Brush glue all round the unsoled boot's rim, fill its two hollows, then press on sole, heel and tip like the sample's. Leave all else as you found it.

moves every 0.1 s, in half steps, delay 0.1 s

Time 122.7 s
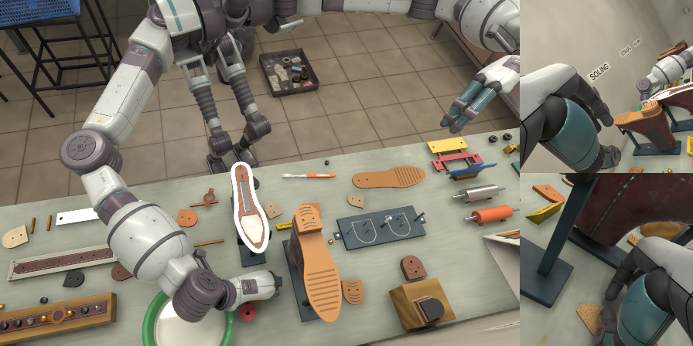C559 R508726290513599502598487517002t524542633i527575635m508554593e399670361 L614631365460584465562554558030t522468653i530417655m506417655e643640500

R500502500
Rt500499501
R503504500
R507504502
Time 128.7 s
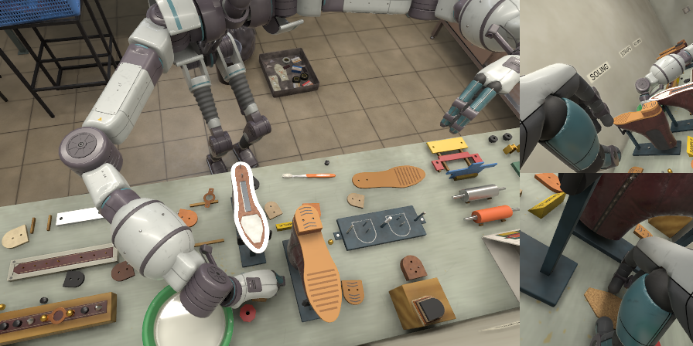C559 R507727291502600500599498515022t525528633i525587635m509554584e401668360 L614631365460584465562554558030t522468653i530417655m506417655e643640500

Rm500500496
hold
R500500500m500501498
R500498500
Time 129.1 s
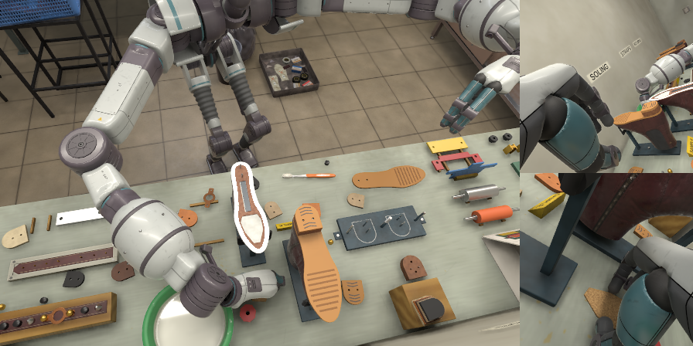C559 R507727291502600500599498515022t525528633i525587635m509554580e401668360 L614631365460584465562554558030t522468653i530417655m506417655e643640500

R500494500
R500486500
R500478500
R500474500
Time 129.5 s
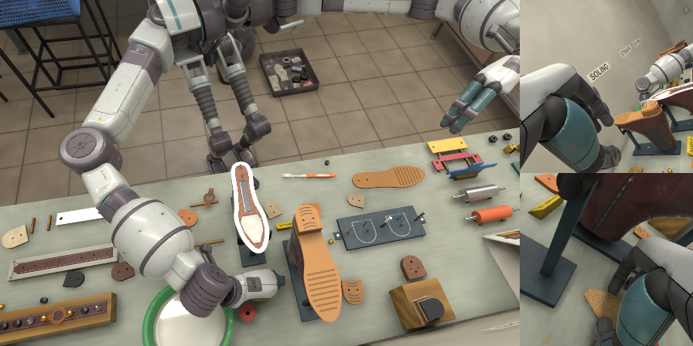C559 R507726291502600500599498515023t525528634i525587635m509555579e401667360 L614631365460584465562554558030t522468653i530417655m506417655e643640500

R499478498
R499484498
R500492500
hold
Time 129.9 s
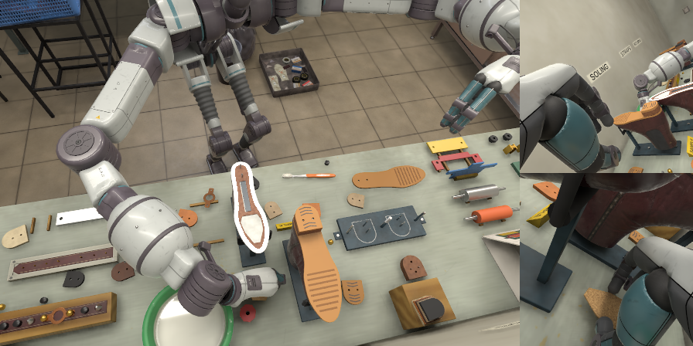C559 R507721291502600500599498515023t525528634i525587635m509555579e401666360 L614631365460584465562554558030t522468653i530417655m506417655e643640500

R500500500
hold
R500498500
R500492500
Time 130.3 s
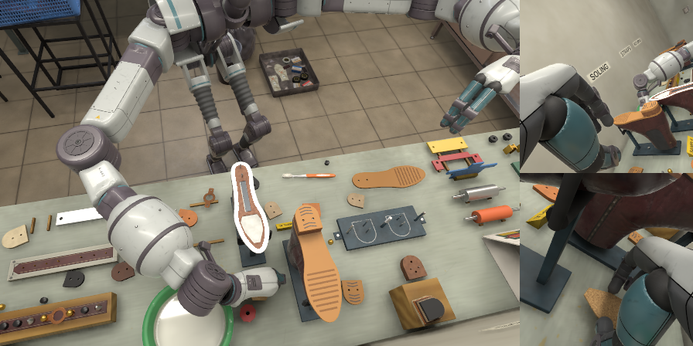C559 R507720291502600500599498515023t525528634i525587635m509555579e401665360 L614631365460584465562554558030t522468653i530417655m506417655e643640500

R500482500
R500466500e502482499
R502454499e503474497
R502442496
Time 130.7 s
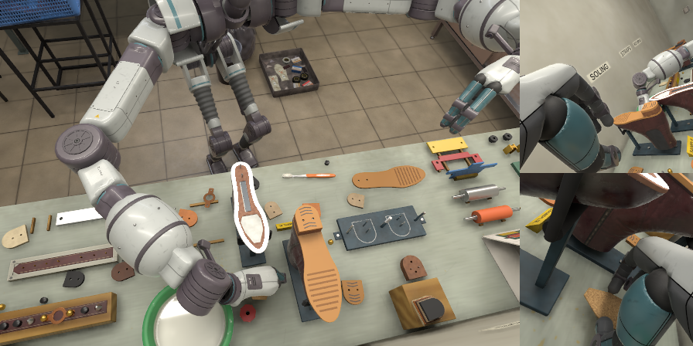C559 R507717291502600500599498515023t525528634i525587635m509555579e400664360 L614631365460584465562554558030t522468653i530417655m506417655e643640500

R502440496
R502434493
R502432490e512468495
R502426490e516462494
